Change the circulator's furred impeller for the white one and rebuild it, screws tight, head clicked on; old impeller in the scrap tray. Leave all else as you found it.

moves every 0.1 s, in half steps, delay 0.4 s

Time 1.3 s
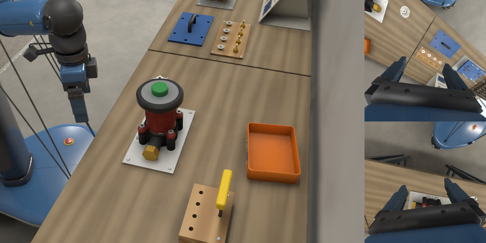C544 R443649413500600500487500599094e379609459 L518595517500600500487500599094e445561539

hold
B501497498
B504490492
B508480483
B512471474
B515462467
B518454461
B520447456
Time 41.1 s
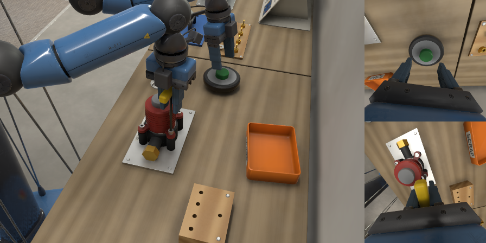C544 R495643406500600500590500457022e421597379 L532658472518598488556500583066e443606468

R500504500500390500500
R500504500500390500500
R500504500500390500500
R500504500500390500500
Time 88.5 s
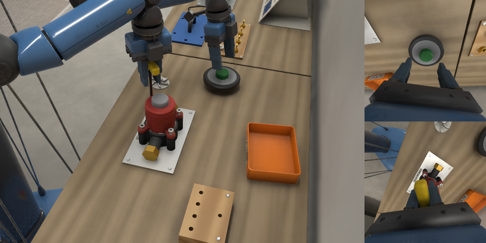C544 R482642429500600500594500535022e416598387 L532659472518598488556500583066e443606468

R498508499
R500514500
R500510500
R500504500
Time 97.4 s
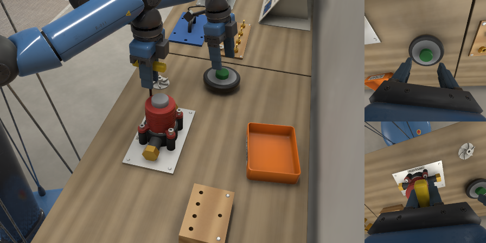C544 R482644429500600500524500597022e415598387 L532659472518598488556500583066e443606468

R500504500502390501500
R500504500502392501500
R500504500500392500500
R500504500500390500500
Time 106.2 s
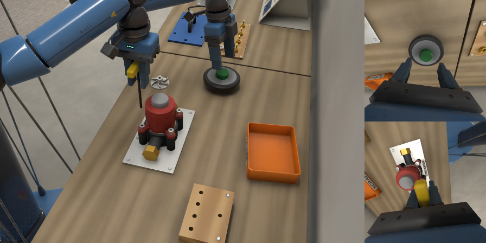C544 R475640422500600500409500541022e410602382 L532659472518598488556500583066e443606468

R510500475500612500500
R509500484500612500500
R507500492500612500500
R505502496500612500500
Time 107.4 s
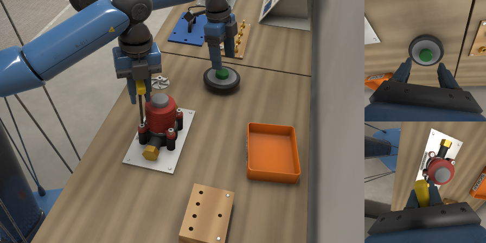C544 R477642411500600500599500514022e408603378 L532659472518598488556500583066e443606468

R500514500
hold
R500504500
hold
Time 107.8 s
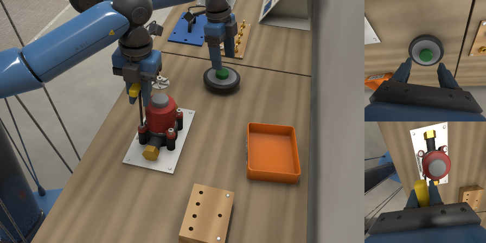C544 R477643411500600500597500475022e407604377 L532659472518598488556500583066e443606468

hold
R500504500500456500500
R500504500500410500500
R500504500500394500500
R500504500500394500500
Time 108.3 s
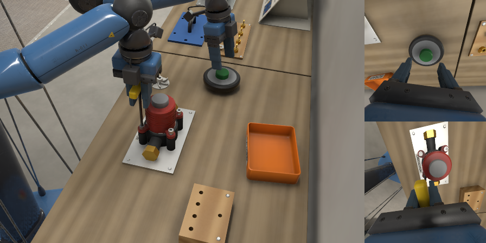C544 R477645411500600500597500474022e407604377 L532658472518598488556500583066e443606468

R500504500500392500500
R500504500500392500500
R500504500500392500500
R500504500500392500500
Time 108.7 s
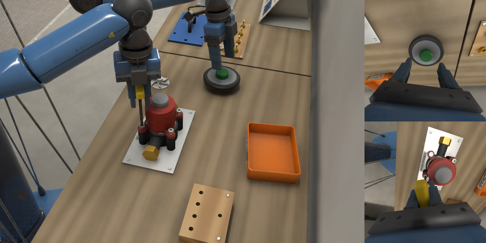C544 R477645411500600500596500526022e407604377 L532659472518598488556500583066e443606468

R501504498500392500500
R503504499500392500500
R502504501500394500500
R502504501500392500500
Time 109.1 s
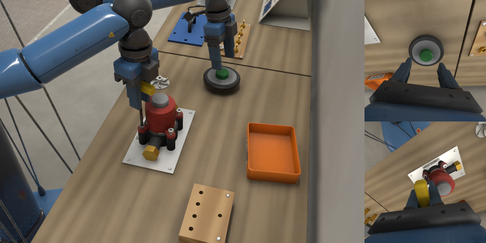C544 R477645411500600500548500588022e407604377 L532659472518598488556500583066e443606468

R500504500501392498500
R500504500501392498500
R502504501500392500500
R502504501500394500500
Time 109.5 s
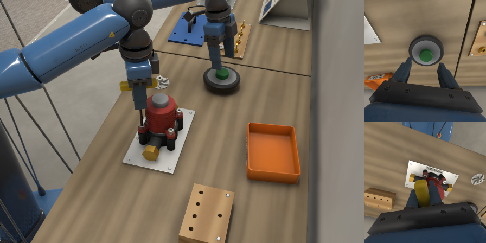C544 R477644411499600499470500595022e407604377 L532658472518598488556500583066e443606468

R502504501502394501500
R502504501502392501500
R500504500501392498500
R500504500501392498500
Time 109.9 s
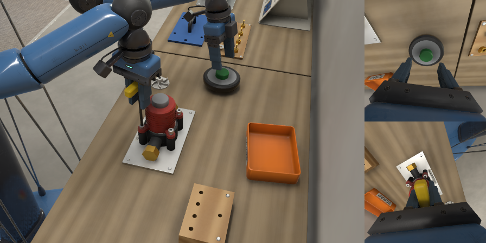C544 R477644411500600499410500544022e407604377 L532658472518598488556500583066e443606468

R502504501500392500500
R502504501500392500500
R500502500502392501500
R500502500502392501500
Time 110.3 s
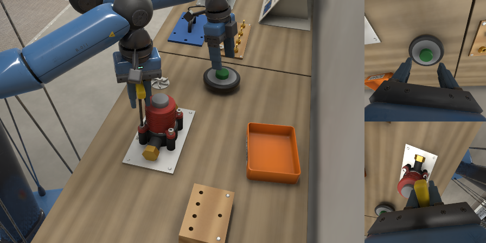C544 R477644411500600499406500466022e407604377 L532659472518598488556500583066e443606468

R500502500500394500500
R499498502500400500500
R500492500500440500500
R500486500500492500500
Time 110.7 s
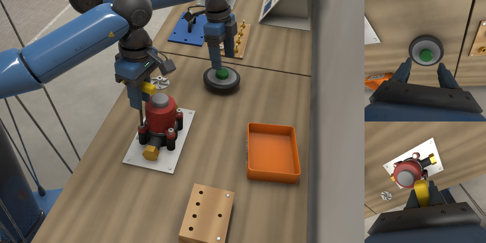C544 R477644411500600500459500409022e407604377 L532659472518598488556500583066e443606468

R500488500500546500500
R500496500500586500500
R498498499500604500500
R498498499500606500500
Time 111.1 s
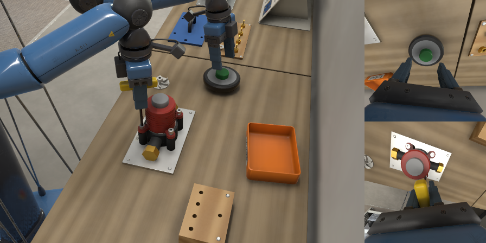C544 R477644411500600500523499403022e407604377 L532659472518598488556500583066e443606468

R500500500500606500500
R500500500500606500500
R499500502500606500500
R497500501500608500500
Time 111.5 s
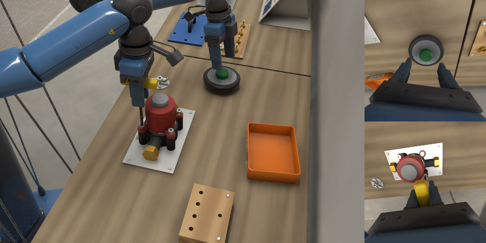C544 R477642411500600500470500405022e407604377 L532659472518598488556500583066e443606468

R498500499500606500500
R500498500500606500500
R500498500500608500500
R500498500500608500500
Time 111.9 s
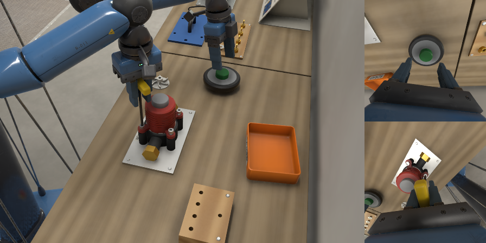C544 R477643411500600500410500456022e407604377 L532659472518598488556500583066e443606468

R500500500500606500500
R499500502500606500500
R499498502500606500500
R500498500500606500500
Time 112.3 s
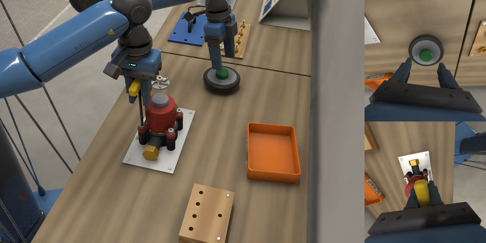C544 R477643411500600500407500536022e407604377 L532659472518598488556500583066e443606468

R500500500500608500500
R500500500500608500500
R500498500500606500500
R500498500500606500500
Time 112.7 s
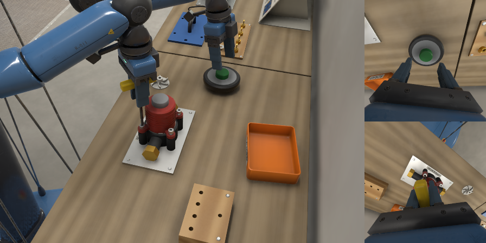C544 R477643411500600500461500592022e407604377 L532659472518598488556500583066e443606468

R500500500500606500500
R500500500500606500500
R500500500500606500500
R498498499500606500500
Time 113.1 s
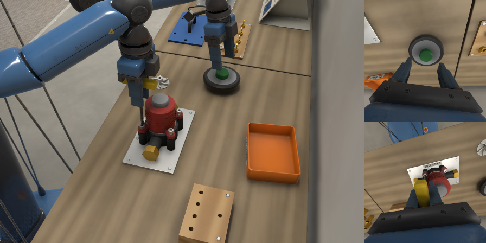C544 R477643411500600500541500591022e407604377 L532659472518598488556500583066e443606468

R498498499500608500500
R500500500498600499500
R500502500498562499500
R500502500
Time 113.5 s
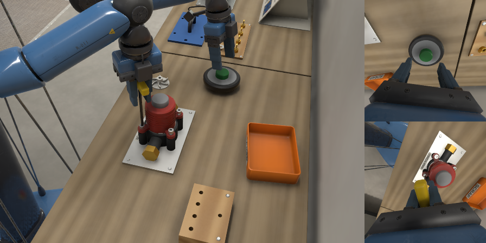C544 R477643411500600500594500533022e407603377 L532659472518598488556500583066e443606468

R500508500
R498514499500500500500
hold
R500504500
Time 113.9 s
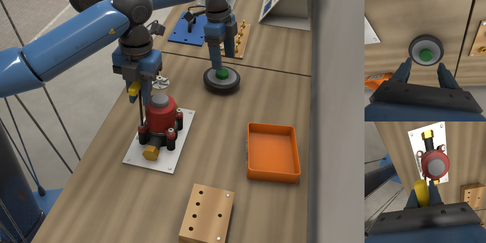C544 R477643411500600499595500467022e407604377 L532659472518598488556500583066e443606468

R500504500500500500500
hold
R500504500500492500500
R500504500500454500500
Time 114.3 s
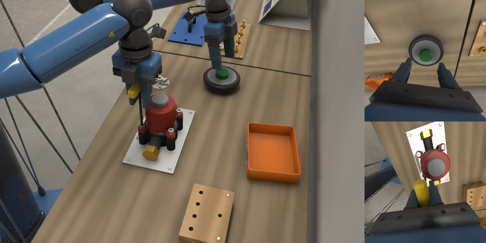C544 R477644411500600500594500466022e407604377 L532659472518598488556500583066e443606468

R500504500500414500500
R500504500500396500500
R500504500500392500500
R501504498500390500500
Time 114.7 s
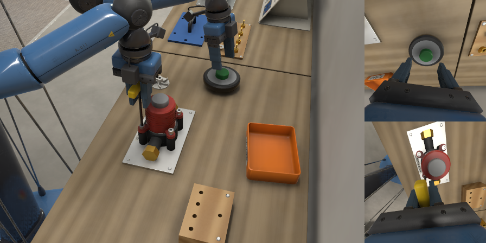C544 R477644411500600500596500472022e407604377 L532659472518598488556500583066e443606468

R501504498500390500500
R501504498500390500500
R500504500500390500500
R502504501500390500500
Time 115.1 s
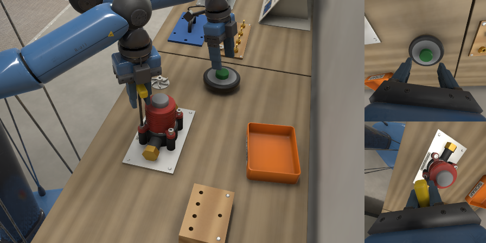C544 R477644411500600500588500547022e407604377 L532659472518598488556500583066e443606468

R502504501500390500500
R502504501500392500500
R500504500500392500500
R500504500501390498500
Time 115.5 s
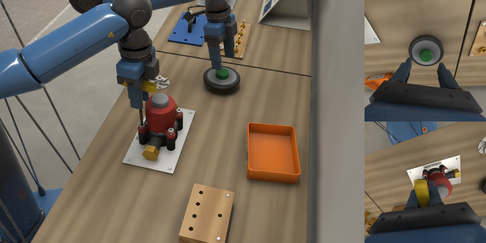C544 R477644411500600500525500597022e407604377 L532659472518598488556500583066e443606468

R500504500501390498500
R502504501500390500500
R502504501500390500500
R502504501500390500500
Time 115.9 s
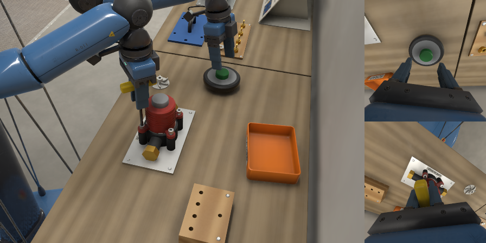C544 R477644411500600500447500585022e407604377 L532659472518598488556500583066e443606468

R502504501502390501500
R502504501502392501500
R500504500503392499500
R500504500501390498500
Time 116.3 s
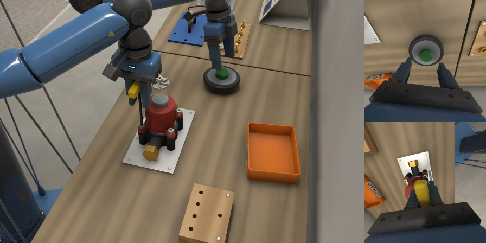C544 R477644411500600499402500519022e407604377 L532658472518598488556500583066e443606468

R502504501500390500500
R502502501500390500500
R500502500502392501500
R500500500502392501500
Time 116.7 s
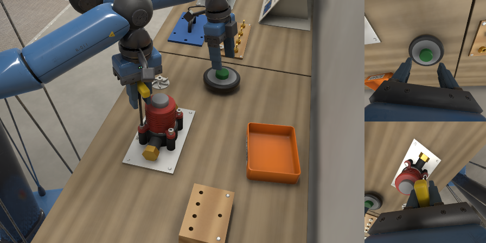C544 R477644411500600500419500442022e407604377 L532659472518598488556500583066e443606468

R500498500500398500500
R499492502500440500500
R500486500500492500500
R500488500500546500500
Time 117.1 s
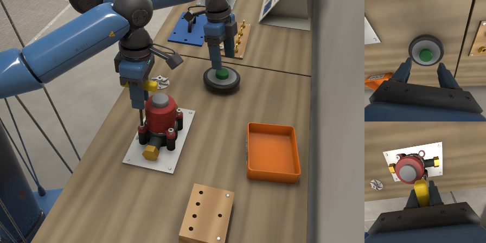C544 R477644411500600500488500401022e407604377 L532659472518598488556500583066e443606468

R498496499500588500500
R498500499500604500500
R500500500500606500500
R500498500498606499500
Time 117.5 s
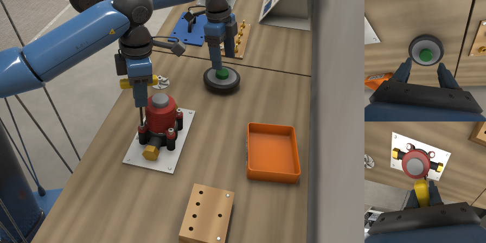C544 R477642411500600500517500401022e407604377 L532659472518598488556500583066e443606468

R500498500498606499500
R499500502500606500500
R499500502500608500500
R500498500500608500500
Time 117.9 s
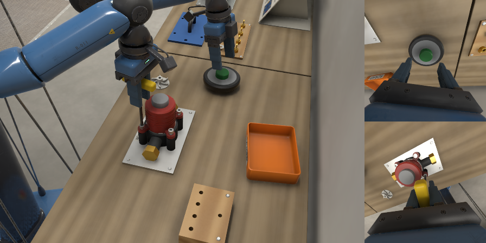C544 R477642411500600500443500418022e407604377 L532659472518598488556500583066e443606468

R498498499500606500500
R498500499500606500500
R500500500500608500500
R500500500500608500500
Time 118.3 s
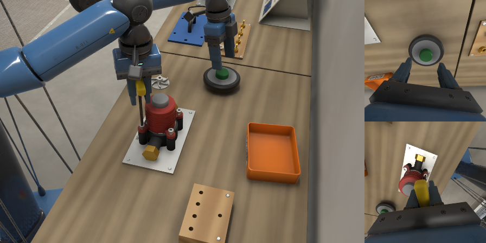C544 R477642411500600500401500486022e408603377 L532659472518598488556500583066e443606468

R500498500498606499500
R499498502498606499500
R499498502500606500500
R500500500500606500500
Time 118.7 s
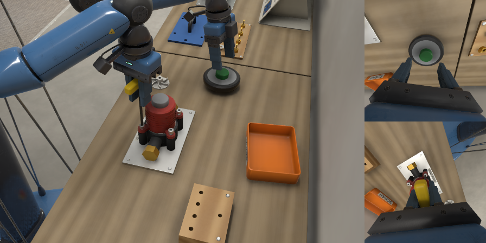C544 R477642411500600500422500562022e407604377 L532659472518598488556500583066e443606468

R500500500500606500500
R500500500501608498500
R500500500501608498500
R498498499500606500500
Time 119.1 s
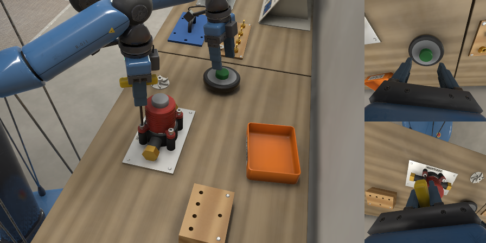C544 R477642411500600499491500600022e407603378 L532659472518598488556500583066e443606468

R500498500500606500500
R500498500500608500500
R500500500500608500500
R500500500500606500500
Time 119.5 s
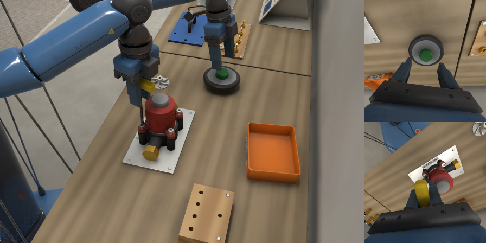C544 R477642411500600500566500575022e407604377 L532659472518598488556500583066e443606468

R500500500500598500500
R500500500498562499500
R500502500
R498508499500502500500
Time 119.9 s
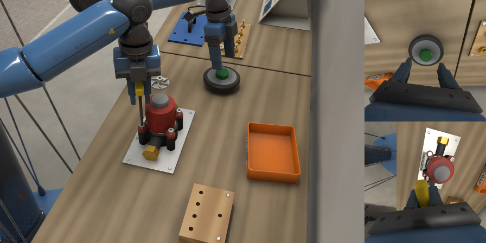C544 R477642411500600500600500503022e407604377 L532659472518598488556500583066e443606468

R498514499
hold
R500504500
R500504500500500500500
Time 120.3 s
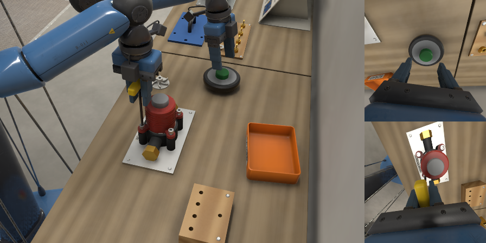C544 R477643411500600499594500466022e407604377 L532659472518598488556500583066e443606468

hold
R500504500500492500500
R500504500500454500500
R500504500500414500500
R500504500500396500500
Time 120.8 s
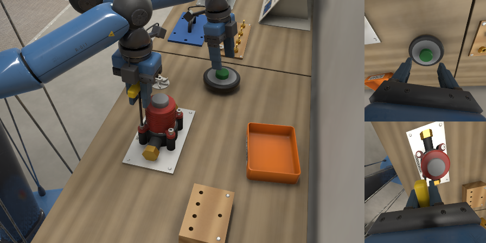C544 R477644411500600500594500466022e407604377 L532659472518598488556500583066e443606468

R500504500500392500500
R500504500500390500500
R500504500500390500500
R501504498500390500500
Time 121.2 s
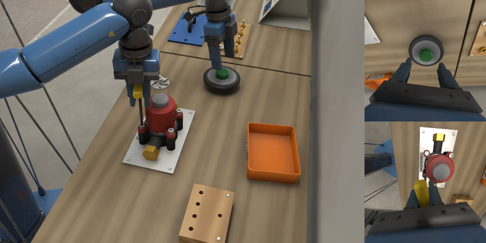C544 R477644411500600500600500508022e407604377 L532659472518598488556500583066e443606468

R501504498500392500500
R501504498500392500500
R502504501500390500500
R502504501500390500500
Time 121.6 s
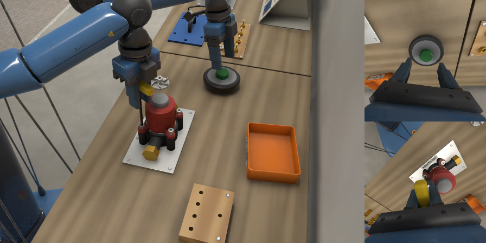C544 R477644411500600500562500579022e407604377 L532659472518598488556500583066e443606468

R502504501500392500500
R500504500501392498500
R500504500501390498500
R502504501500390500500
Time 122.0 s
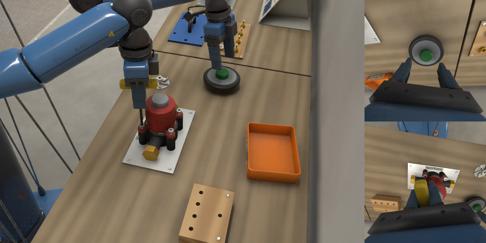C544 R477644411500600500485500599022e407604377 L532658472518598488556500583066e443606468

R502504501500390500500
R502504501500390500500
R502504501502392501500
R502504501502392501500
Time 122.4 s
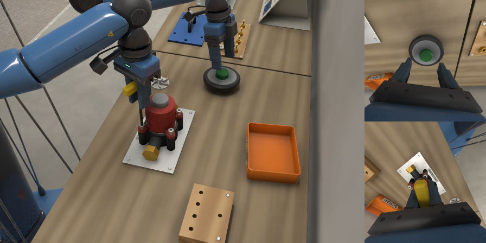C544 R477644411500600500417500556022e407604377 L532659472518598488556500583066e443606468

R500504500503390499500
R500504500501390498500
R500504500500390500500
R502502501500392500500
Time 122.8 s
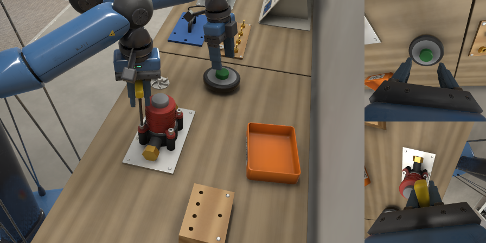C544 R477644411499600499402499479022e407604377 L532658472518598488556500583066e443606468

R500502500502392501500
R500502500502390501500
R500500500500398500500
R500492500500440500500
